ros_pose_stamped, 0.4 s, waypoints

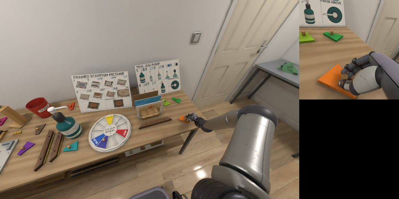R 487 -430 25, 45 42 -79, 68 -73 0, 8, tips 12 28 104, 20 49 105, 5 50 105, -8 32 50. Base. Camera 128 -27 700, 67 -21 -71, -30 -95 0
pose: {position: {x: 0.4873, y: -0.4297, z: 0.0253}, orientation: {x: -0.880, y: -0.344, z: -0.304, w: 0.120}}
gripper: {position: 0.0084}
thumb: {thumb_x: 0.0124, thumb_y: 0.0285, thumb_z: 0.1042}
index: {index_x: 0.0198, index_y: 0.0491, index_z: 0.1052}
middle: {middle_x: 0.0050, middle_y: 0.0499, middle_z: 0.1050}
ring: {ring_x: -0.0082, ring_y: 0.0320, ring_z: 0.0497}
base: {forward: 0.0000, left: 0.0000, turn_left: 0.000}

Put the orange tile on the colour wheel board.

pose: {position: {x: 0.4848, y: -0.4225, z: 0.1633}, orientation: {x: -0.921, y: -0.165, z: -0.347, w: 0.062}}
gripper: {position: 0.0000}
thumb: {thumb_x: 0.0126, thumb_y: 0.0355, thumb_z: 0.1022}
index: {index_x: 0.0192, index_y: 0.0465, index_z: 0.1044}
middle: {middle_x: 0.0049, middle_y: 0.0476, middle_z: 0.1042}
ring: {ring_x: -0.0082, ring_y: 0.0319, ring_z: 0.0497}
base: {forward: 0.0000, left: -0.0001, turn_left: 0.000}
